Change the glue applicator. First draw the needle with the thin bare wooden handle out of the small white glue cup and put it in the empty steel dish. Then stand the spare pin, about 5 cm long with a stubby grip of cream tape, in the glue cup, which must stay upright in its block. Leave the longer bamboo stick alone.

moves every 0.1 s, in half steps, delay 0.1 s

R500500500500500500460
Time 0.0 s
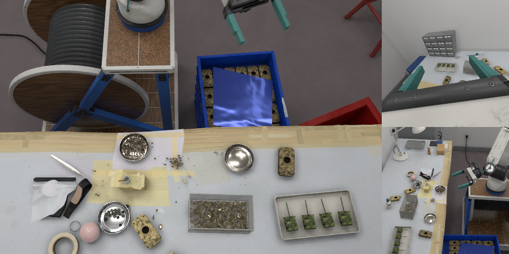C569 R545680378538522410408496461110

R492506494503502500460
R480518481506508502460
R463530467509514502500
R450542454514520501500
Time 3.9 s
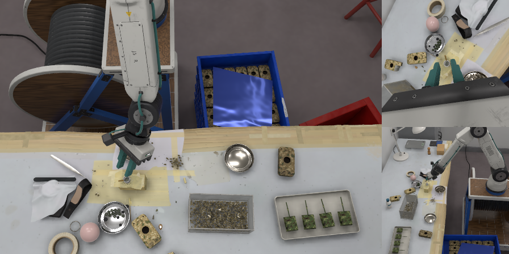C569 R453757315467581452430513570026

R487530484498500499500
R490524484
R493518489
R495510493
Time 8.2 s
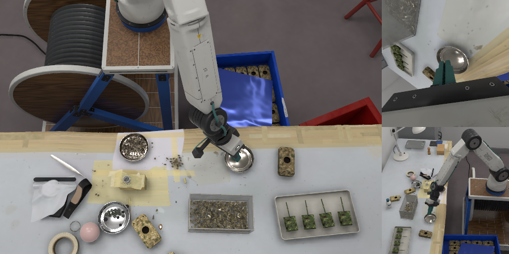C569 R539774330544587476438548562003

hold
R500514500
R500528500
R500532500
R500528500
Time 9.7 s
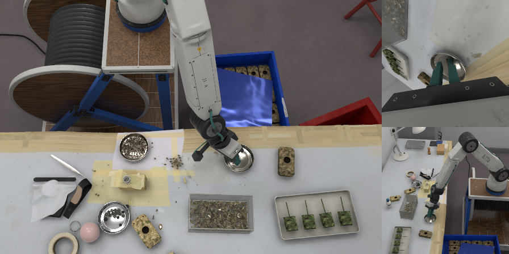C569 R539782330544587476438548562014

hold
R497490503
R495472503
R482462500495494506500
R464466497489486517500
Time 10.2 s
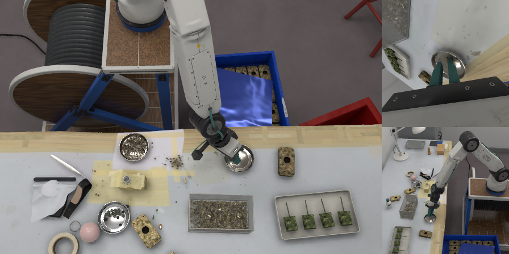C569 R538779330544587476438548562014

R448476494481478526500
R438488488472472534500
R432496486471468538500
R432498486473466540500
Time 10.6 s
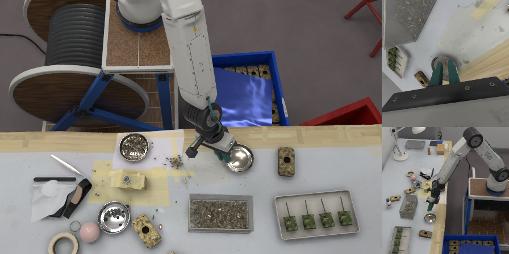C569 R528774329532590470421543544014

R430500484471464538500
R429498486470464540500
R432498486474466538500
R438498488477470535500
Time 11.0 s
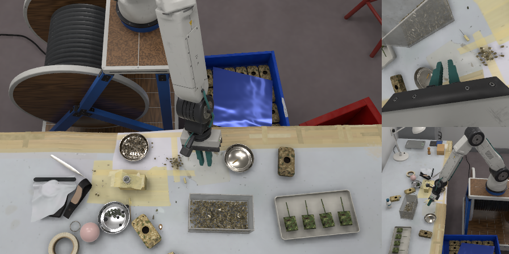C569 R512773325515589456403522513014

R446498490479474529500
R456496490484480523500
R467498493489486517500
R480500496494490511500
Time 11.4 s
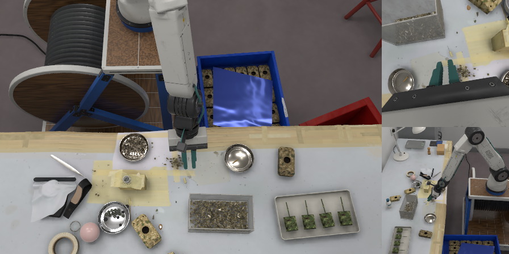C569 R501772323506583445400501491014

R488500498496494505500
R494500498497498503500
hold
hold
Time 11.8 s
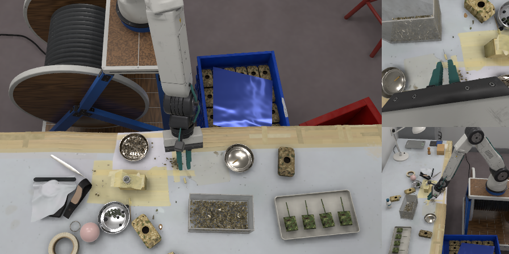C569 R497772322504581442401495485014

hold
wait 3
R500512490500500500510
R501524477500498500500
R502532473
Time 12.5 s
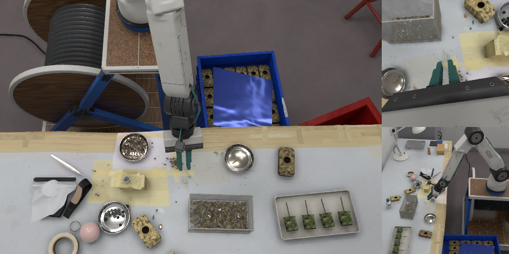C569 R498773321504581442401495486014

R502532473
R502530478
R501524486
R501516493
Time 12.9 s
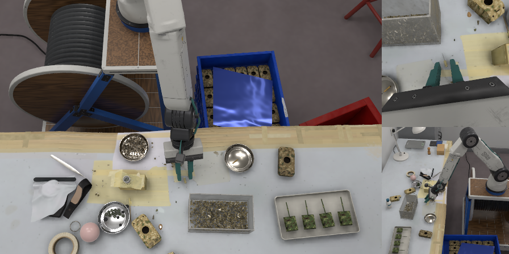C569 R498780315504582442401495485024

R501512496
R500508497
hold
hold
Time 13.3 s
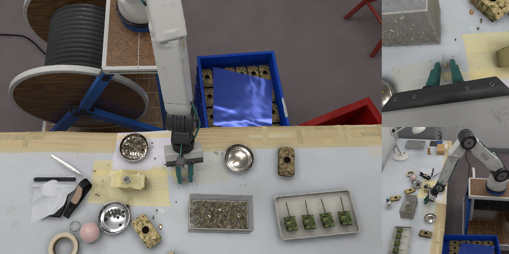C569 R498783314504581442401495485024

hold
hold
R500500500500500500476
hold
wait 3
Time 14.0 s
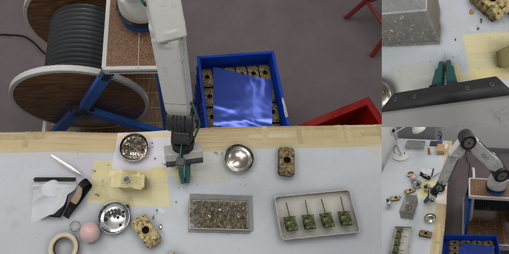C569 R498783314504581442401495485005

hold
R500488500
R500470500
R496454502501506496500
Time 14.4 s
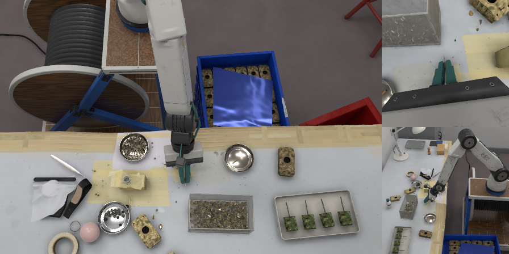C569 R498781314504581442401495485005

R489444501504518488500
R477450499506530479500
R470468499508542471500
R466484501509550466500
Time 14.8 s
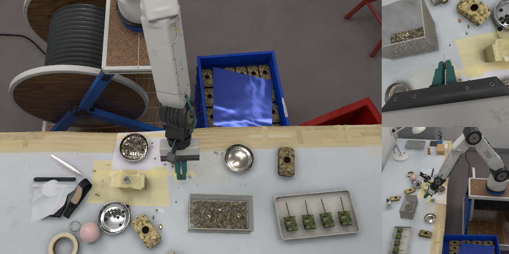C569 R494771314505583444400507502005

R464488499509552466500
R464488499509552466500
R466488501509552466500
R466488501509552466500
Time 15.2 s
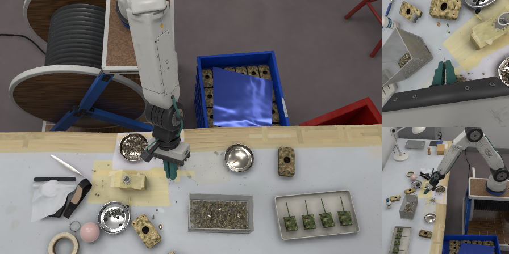C569 R487768314505586449414530541005

R466490501509552466500
R466490501508552465500
R466488501509552466500
R466486501508552468500
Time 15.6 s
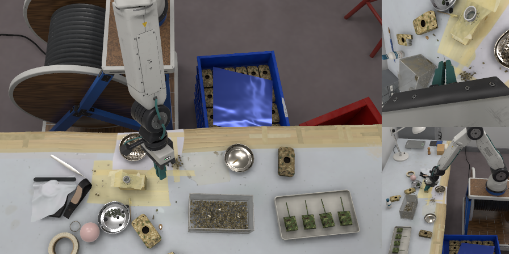C569 R480765314508587452448545572005

R467486499508552468500
R467488499509552466500
R467488499511552465500
R467488499509552466500
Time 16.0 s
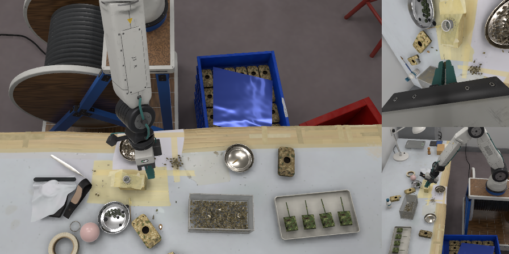C569 R472762313512588454493547588005

R467488499508552465500
R467486499508550465500
R467486499508550465500
R468486498509550464500
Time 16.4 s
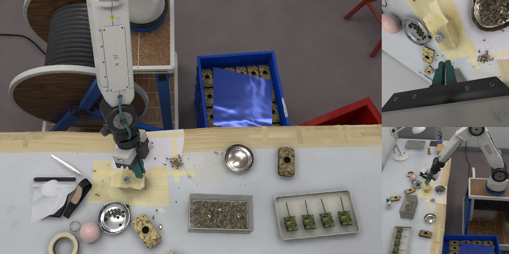C569 R465759313517587454540537584005

R468486498509550464500
R468486498508548465500
R470486499509546466500
R476492498508540471500
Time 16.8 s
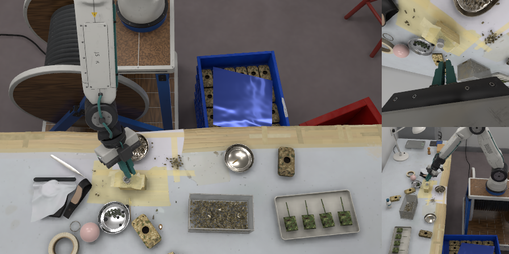C569 R458756313523584452576516563005

R480500499506530477500
R486508499503520484500
R493514499501510493500
R498514499
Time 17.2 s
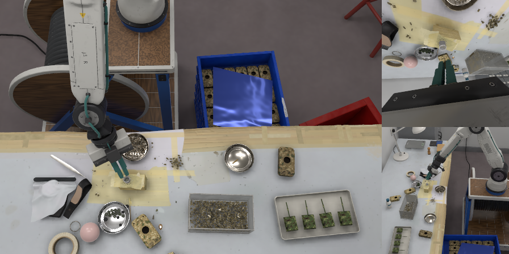C569 R454757312526582450588500547005

R500508500
hold
hold
R500500500
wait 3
R500512500
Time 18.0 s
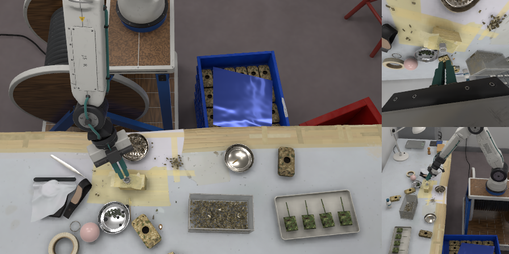C569 R454758312526582450589500546005

R500522500
R500524500
R498522499
R498522499
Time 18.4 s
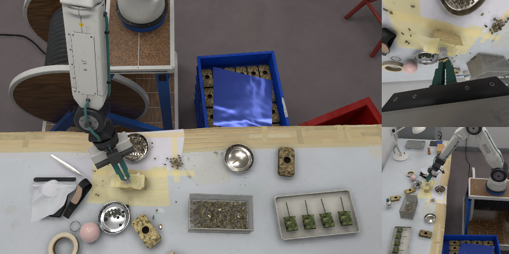C569 R454763312526583450589500546005

R500520500
R500514500
R500510500
hold
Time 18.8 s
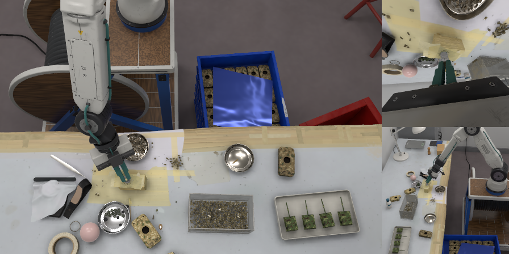C569 R454767312526582450589500546005

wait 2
R500500500500500500540
R500500500500500500540
R500500500500500500540
R500500500500500500540
R500500500500500500540
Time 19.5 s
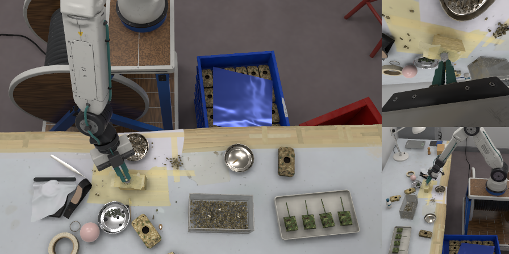C569 R454767312526582450589500546017

R500500500500500500528
hold
hold
hold
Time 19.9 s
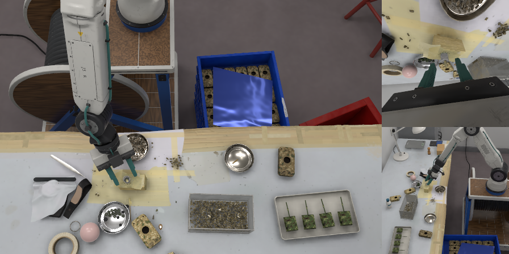C569 R454767312526583450589500546059

hold
R499490504
R496474507
R491458514
R489444520501500498500
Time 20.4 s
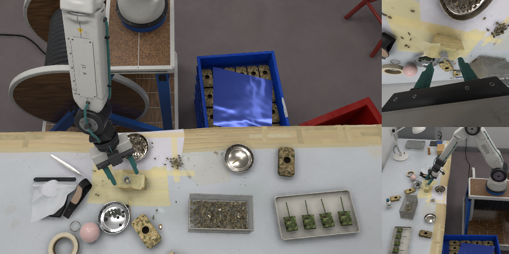C569 R454764313526582450589500546060

R487436525
R486432530
R487436528
R488446524
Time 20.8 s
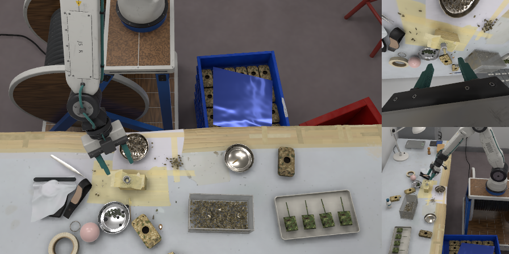C569 R451751318527582450589499546060

R490460518
R493474512
R498486506
R499494502
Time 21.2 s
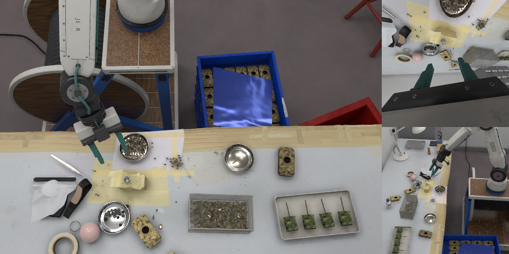C569 R449742322527583450589499546060

hold
R500500500499500502500
R500500500
hold
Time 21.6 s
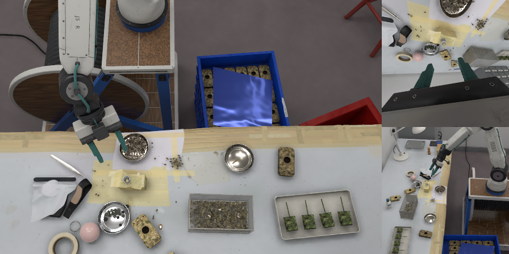C569 R449741323526583450589500546060

hold
hold
hold
hold
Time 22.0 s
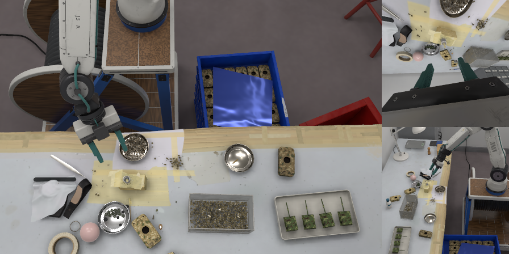C569 R449741323526583450589500546060

hold
hold
hold
hold
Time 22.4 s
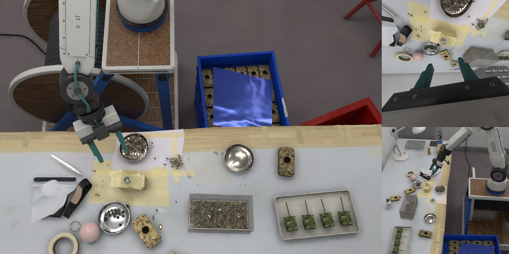C569 R449741323526583450589500546060

done
